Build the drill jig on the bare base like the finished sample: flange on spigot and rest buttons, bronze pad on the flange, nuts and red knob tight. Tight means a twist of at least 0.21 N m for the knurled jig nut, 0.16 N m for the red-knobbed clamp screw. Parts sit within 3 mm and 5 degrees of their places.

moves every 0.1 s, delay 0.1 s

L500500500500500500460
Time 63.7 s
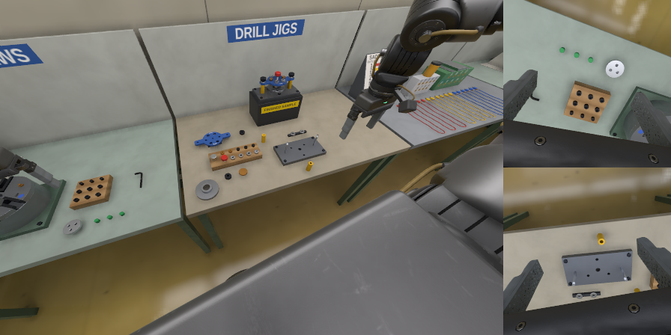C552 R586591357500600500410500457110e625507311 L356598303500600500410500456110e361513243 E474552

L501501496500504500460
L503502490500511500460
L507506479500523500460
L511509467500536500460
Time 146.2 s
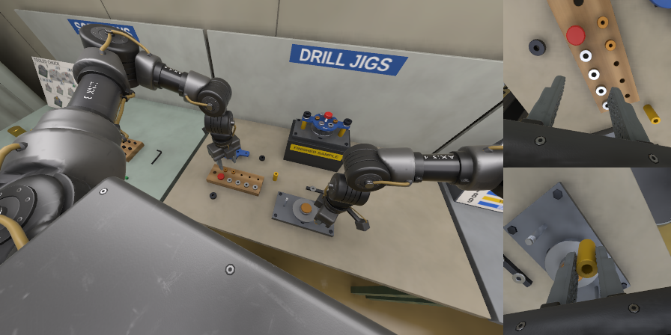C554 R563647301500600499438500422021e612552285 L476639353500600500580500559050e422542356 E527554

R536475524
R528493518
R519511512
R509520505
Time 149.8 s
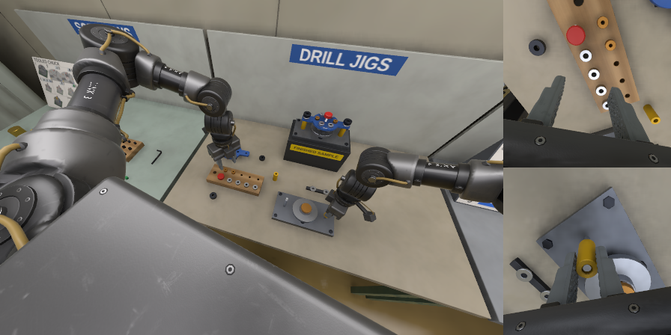C554 R576661310499600500438500422021e619560280 L476639353500600500580500559050e422542356 E527554

R500506500
R500506500
R500506500
R500506500
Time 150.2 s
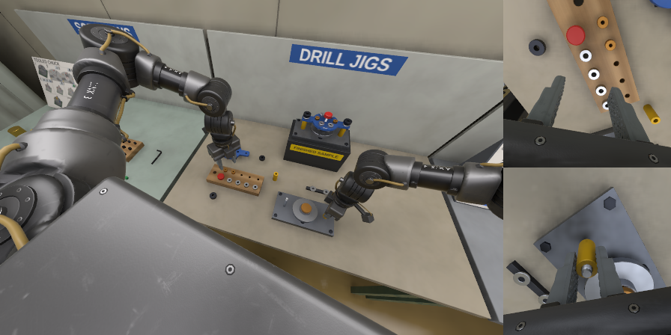C554 R576663310499600500438500422021e619562280 L476639353500600500580500559050e422542356 E527554

R500506500e496501503
R500506500e496501503
R500505500e496502503
R500505499e499506500
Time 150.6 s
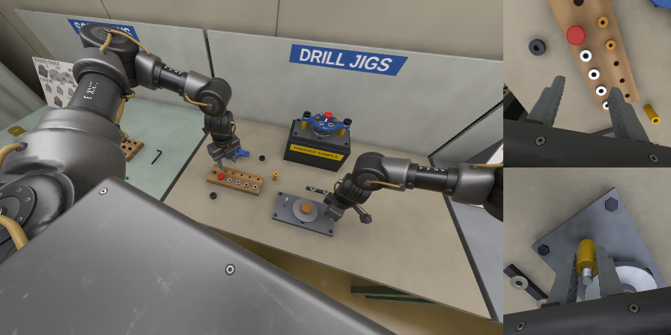C554 R576666310499600500438500422021e618562280 L476639353500600500580500559050e422542356 E527554

R500504499
hold
hold
hold
R500500500
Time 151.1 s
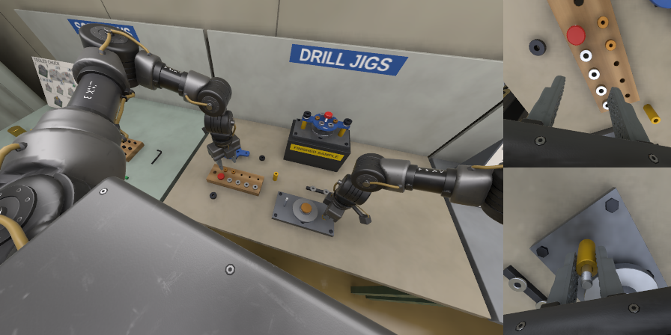C554 R577667310500600500438500422021e618563280 L476639353500600500580500559050e422542356 E527554

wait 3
R500500500500500500510
R500500500500500500509
hold
hold
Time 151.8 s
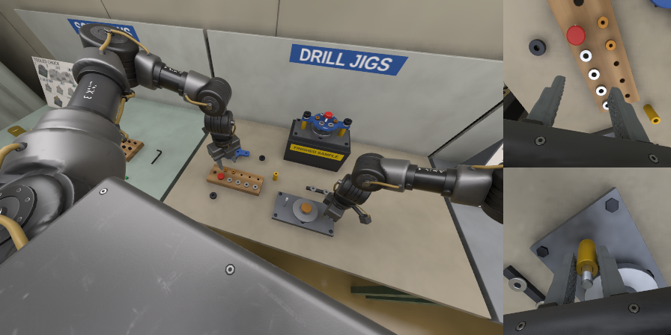C554 R577667310499600500438500422031e618563280 L476639353500600500580500559050e422542356 E527554

R500498500 L502500500500500500485
R500493499 L507501501
R500486499500500499500 L515503502
R501476499499500499500 L527506503
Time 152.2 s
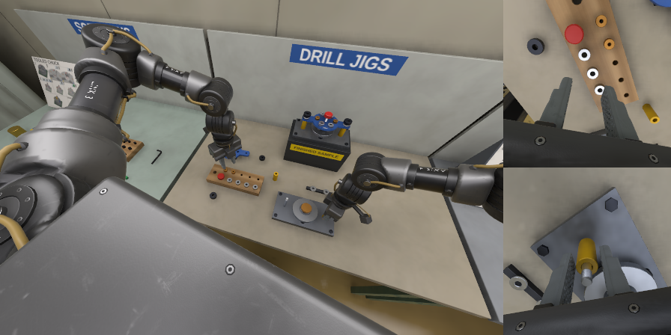C554 R577665310499600500438500422030e618563280 L477639353500600500580500559035e423542357 E527554

R505467497 L538508505
R516462489 L547510506
R527463481 L552511507
R536468474e533472469 L554511506
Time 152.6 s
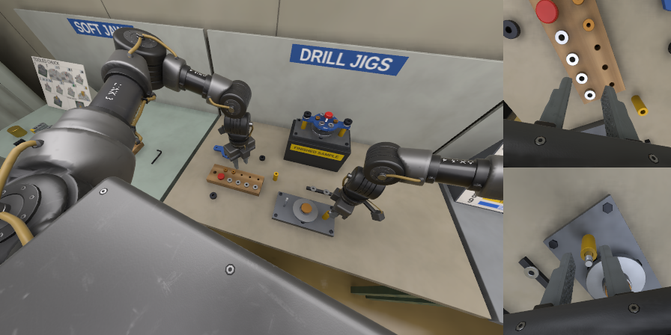C554 R580653307501600500438500422030e622555278 L492642355500600500580501559035e436544359 E527554

R541474469e535475463 L555511507
R543477467e535479458 L554511507
R543477468e533481455 L553512508
R544476468e532481451 L552513507
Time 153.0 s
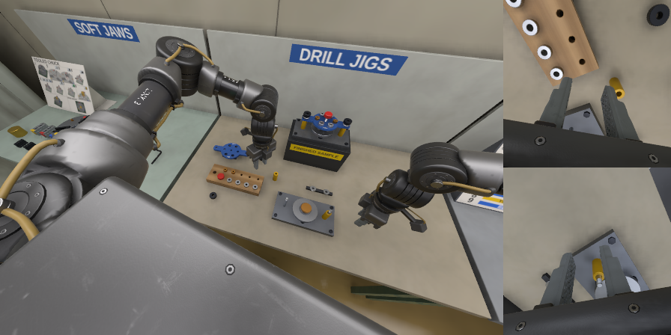C554 R595643296500600500438500422030e634545265 L512647358499600499580501559035e456548359 E527554

R542480469e527485452 L546516506
R539487471e523491455 L534522505
R530498477e517499465 L520526503
R518506487e509504481 L508522502501500499500
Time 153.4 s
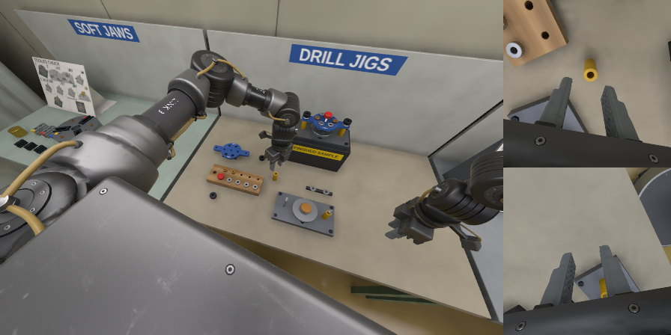C554 R610636285500600500438500422030e645540247 L528654360499600499580501560035e474554355 E527554

R507510495 L502516501
R501507499 L499508501
R499503500
hold
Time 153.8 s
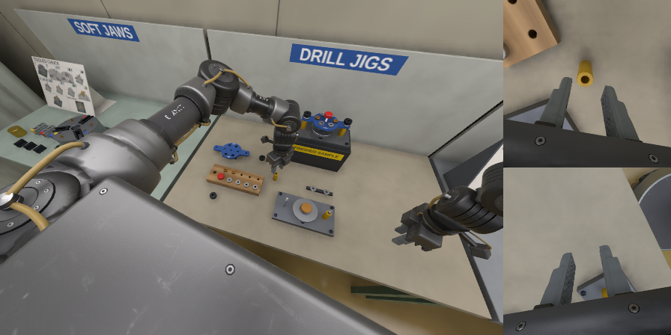C554 R614639282500600499438500422030e648541241 L530659360500600500580500559035e477559353 E527554

hold
L500504499
L499510499
L498516498
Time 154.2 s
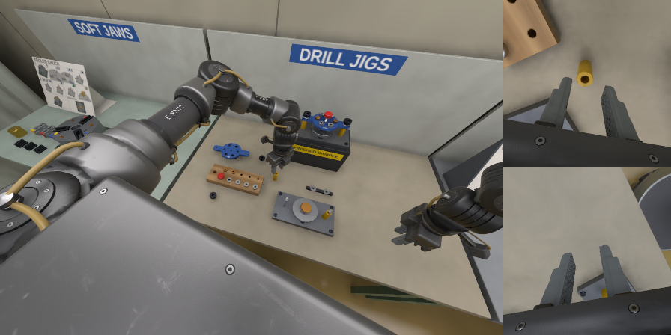C554 R614639282500600500438500422030e648541242 L529660360500600500580500559035e477559354 E527554

L499519498
L500520498
L500519499
L499517500
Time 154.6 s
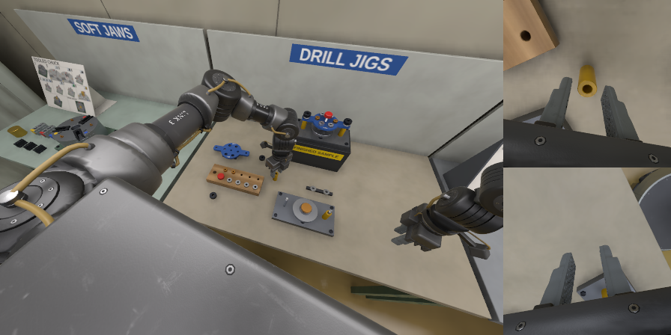C554 R614639282500600499438500422030e648541242 L529667359500600500580500559035e478564353 E527554

L499513501e504507498
L500508500e504503498
hold
hold
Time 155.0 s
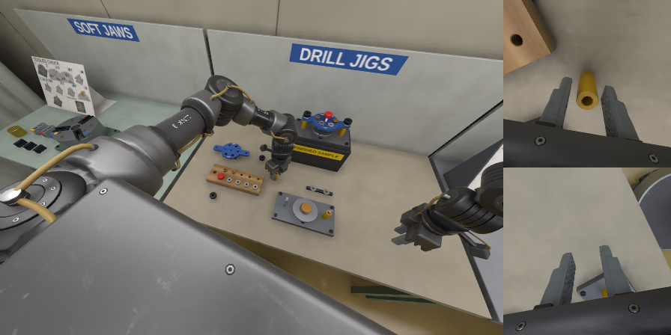C554 R614639282500600499438500422030e648541242 L529672360500600500580500559035e479567352 E527554

L500500500500500500464
hold
hold
hold
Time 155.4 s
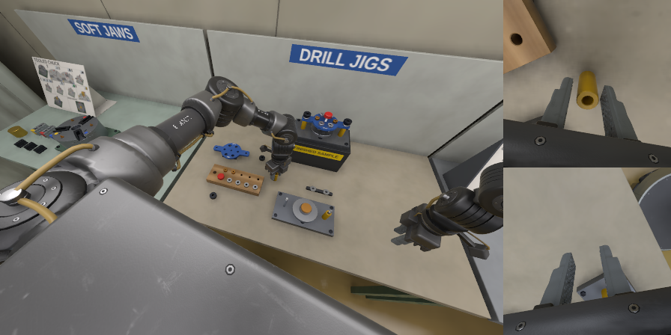C554 R614639282500600499438500422030e648542242 L529672360500600500580500559026e479567352 E527554

hold
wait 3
L500493500
L500485498
L502472491
